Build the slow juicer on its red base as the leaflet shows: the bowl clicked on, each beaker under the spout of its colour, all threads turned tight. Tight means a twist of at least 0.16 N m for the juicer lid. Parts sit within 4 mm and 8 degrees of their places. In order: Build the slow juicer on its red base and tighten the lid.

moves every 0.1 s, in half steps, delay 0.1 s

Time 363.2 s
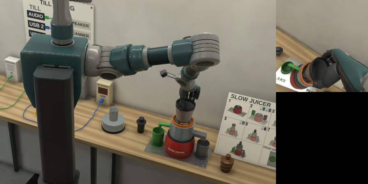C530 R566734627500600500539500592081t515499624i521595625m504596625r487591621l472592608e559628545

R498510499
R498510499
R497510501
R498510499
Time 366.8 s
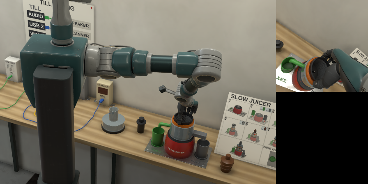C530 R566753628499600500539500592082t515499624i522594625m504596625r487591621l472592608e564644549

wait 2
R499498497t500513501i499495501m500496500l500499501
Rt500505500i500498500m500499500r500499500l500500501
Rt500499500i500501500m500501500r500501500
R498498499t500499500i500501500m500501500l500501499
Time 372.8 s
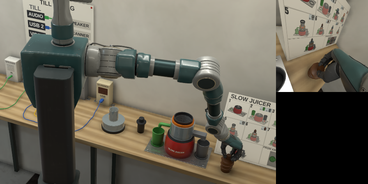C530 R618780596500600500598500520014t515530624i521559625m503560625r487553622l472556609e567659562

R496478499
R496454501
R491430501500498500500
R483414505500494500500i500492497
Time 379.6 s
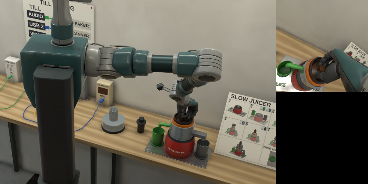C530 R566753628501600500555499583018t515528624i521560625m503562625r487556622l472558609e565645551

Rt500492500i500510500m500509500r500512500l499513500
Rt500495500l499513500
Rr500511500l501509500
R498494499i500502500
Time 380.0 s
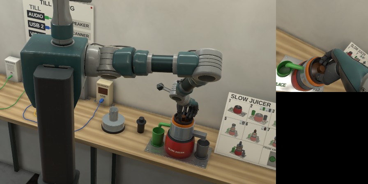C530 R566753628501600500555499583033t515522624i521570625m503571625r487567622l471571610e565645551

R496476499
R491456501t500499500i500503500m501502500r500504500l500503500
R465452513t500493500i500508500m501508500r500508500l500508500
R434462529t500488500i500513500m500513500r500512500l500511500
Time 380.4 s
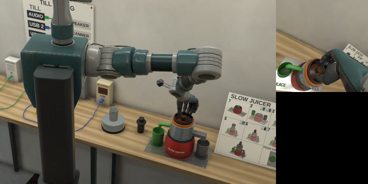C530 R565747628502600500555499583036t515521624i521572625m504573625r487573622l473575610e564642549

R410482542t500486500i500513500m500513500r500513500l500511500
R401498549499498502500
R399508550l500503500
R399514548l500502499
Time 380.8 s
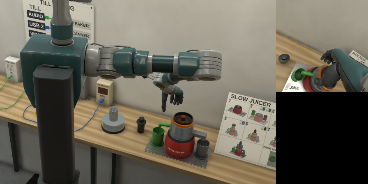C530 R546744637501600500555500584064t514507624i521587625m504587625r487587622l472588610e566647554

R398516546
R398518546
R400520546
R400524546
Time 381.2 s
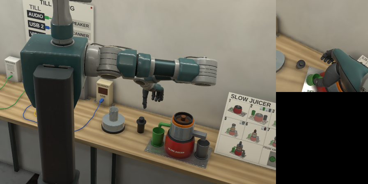C530 R525748647500600500555500584066t514506624i521587625m504587625r487588622l473586610e567663572

R401526545e469576595
R403528545e461570594
R403530545e452568591
R403536543e442570583
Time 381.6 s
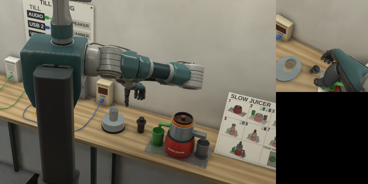C530 R504754658500600500555500584066t514506624i521587625m504587625r487588622l473586610e561680593

R411538540e440562572
R421540535e443552558
R442538526e456538539
R465534515
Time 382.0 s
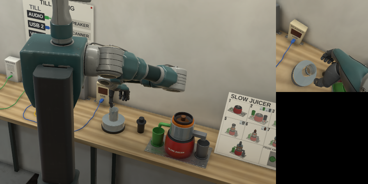C530 R487762666500600500555500584066t514506624i521587625m504587625r487588622l473586610e548694609

R485520505
hold
hold
R501514498
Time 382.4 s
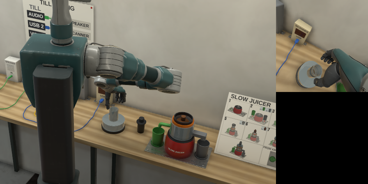C530 R484766667500600500555500584066t514506624i521587625m504587625r487588622l473586610e543698612

R503530499
R503540499
R501542498502500501500t501503500i500497500m500497500r500497500l499502499
R499540497t501509500i500491500m500492500r500492500l499496499
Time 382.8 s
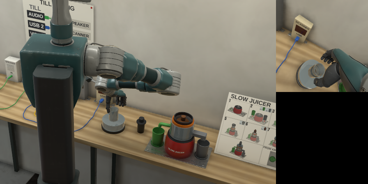C530 R485773667500600500555500584066t514506624i521587625m504587625r487588622l473586610e543700611

R498530499t500512500i500487500m500488500r500488500l499493499
R498516499t500512500i500488500m500488500r500488500
Rt500510500i500488500m500488500r500488500l500492499
Rt500497500i500488500m500488500r500488500l500488500
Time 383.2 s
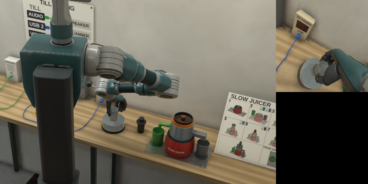C530 R485778667500600500555500584042t515517625i521573625m504574626r487574622l472579609e541702611

Rt501506499i499497499m500498499r500496500l500493500
R499500497t502525494i499492497m500497497
Rt504543486i499487495m500496496
Rt504542485i499481494m500490496
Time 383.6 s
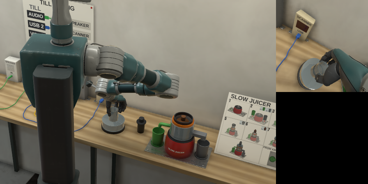C530 R485778667500600500555500584039t516519624i521572625m504574625r487568622l472570609e541702611

Rt503539486i499476493m501485496r500499500l500499500
Ri499474492m501483495r500498500l500498500
hold
Ri499475493m501484496
hold
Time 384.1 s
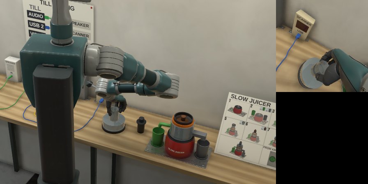C530 R485778667500600501555500584038t516521624i521572625m504574625r487567622l472569609e541702610

hold
R499478497e509484503
R502452494500498500500e518472502
R512428491500492500500e535458492
R525414484500484500500e549446477
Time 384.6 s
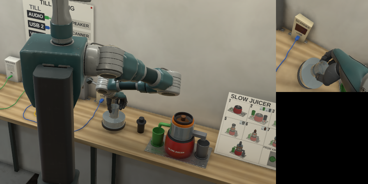C530 R485772667500600501554500584038t516521624i521572626m504574626r487567622l472568609e543700611

R539410476500476500500e563430457
R551414470498470499500
R561420467498466499500t502539486
R567426463500462500500
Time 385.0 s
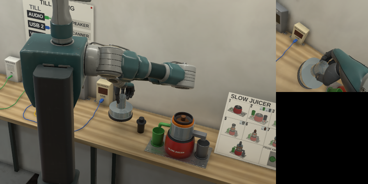C530 R495754662500600500537500593038t516521624i521572626m504574626r487567622l472568609e555686603

R570430460500458500500
R575434459500458500500
R577442458500456500500
R577446458500454500500
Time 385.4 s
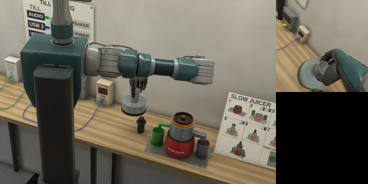C530 R511739654500600500507500600038t515521624i521572626m504574626r487567622l472568609e567666579

R574454461499458502500
R569460463499462502500
R564466466500464500500
R559470468501466498500
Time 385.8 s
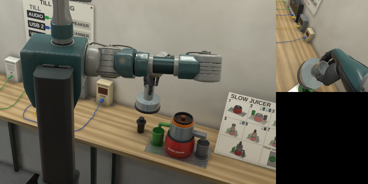C530 R527730646499600499477500597038t515521624i521572626m504574626r487567622l472568609e566650556

R555472471500466500500e486470457
R558474470500466500500e487496453
R564474466500462500500e489518453
R569476462500458500500e492526463
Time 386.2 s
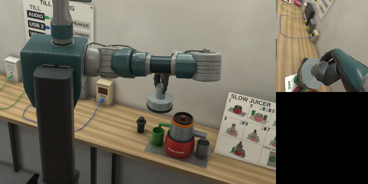C530 R540724640500600500454500589038t515521624i521572626m504574626r487567622l472568609e563644546

R577478458500452500500
R583482454500448500500
R577494458500452500500
R566508465500458500500
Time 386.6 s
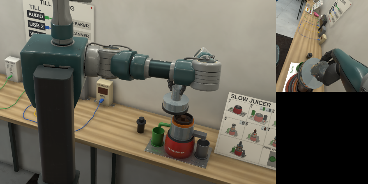C530 R558720631500600500427500568038t515521624i521572626m504574626r487567622l472568609e562648540

R542522477498472499500
R521530489498486499500
R504522495
hold
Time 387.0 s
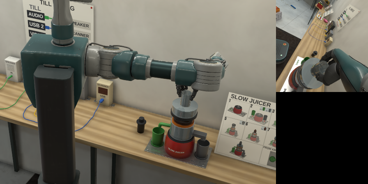C530 R566725627499600500416499555038t515521624i521572626m504574626r487567622l472568609e563650543

hold
hold
hold
Re501508503
R498498499t502538486m501484494e502520501
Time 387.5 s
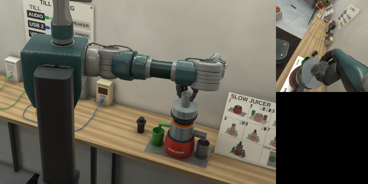C530 R566726626500600500416500555038t515521624i521572626m504574626r487567622l472568609e563650544

Re500528494
Re500528494
Re499526496
hold
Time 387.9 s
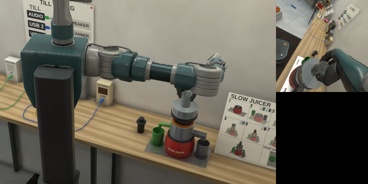C530 R567726627500600500416500555038t514521624i521572626m504574626r487567622l472568609e563655542

hold
hold
hold
R498500499
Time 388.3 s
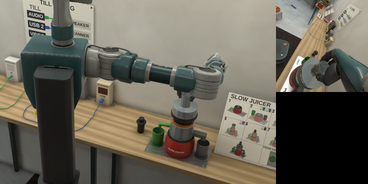C530 R566726626500600500416500555038t514521624i521572626m504574626r487567622l472568609e563657542

R499502497501500503500
R499504497
R497506497
R496508499
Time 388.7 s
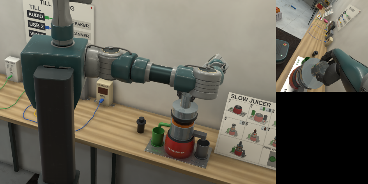C530 R567726626498600500416499555038t514521624i521572626m504574626r487567622l472568609e563657542

R496510499
R498510499
R498510499
R498508499
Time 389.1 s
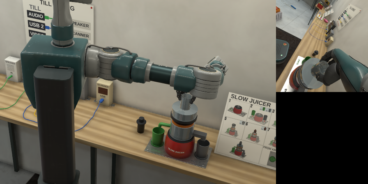C530 R567729626498600500416499555038t514521624i521572626m504574626r487567622l472568609e563657542

R496508499
R496510499
R496510499
R498510499
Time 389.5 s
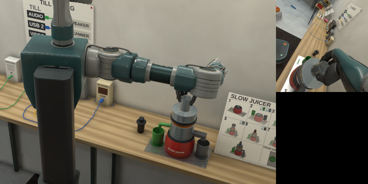C530 R567731626498600500416499555038t514521624i521572626m504574626r487567622l472568609e564657543

R498508499
R498508499
R496510499t504538486
R496510499
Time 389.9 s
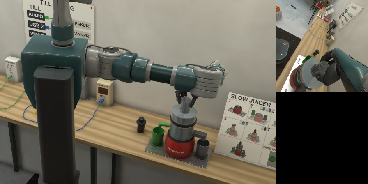C530 R567733626498600500416499555038t514521624i521572626m504574626r487567622l472568609e564657544

R498508499
R498508499
R496510499
R496510499
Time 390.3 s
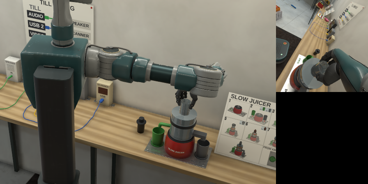C530 R567736626498600500416499555038t514521624i521572626m504574626r487567622l472568609e564657545

R498510499
R498498499
hold
hold
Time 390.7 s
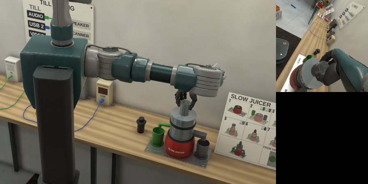C530 R566737626499600500416499555038t514521624i521572626m504574626r487567622l472568609e564657545

hold
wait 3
Re501512503
Re500520500
Re499526497
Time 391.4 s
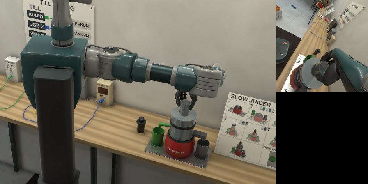C530 R566737626499600500416499555038t514521624i521572626m504574626r487567622l472568609e564658545

hold
Re496532494
hold
hold
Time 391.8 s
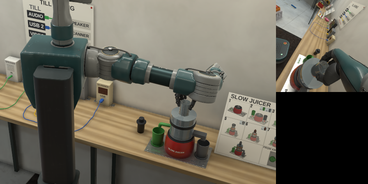C530 R567737626498600500416499555038t514521624i521572626m504574626r487567622l472568609e564662544

hold
hold
R496500499500514500500
R496502499499530502500
R496504499499546502500e486508463
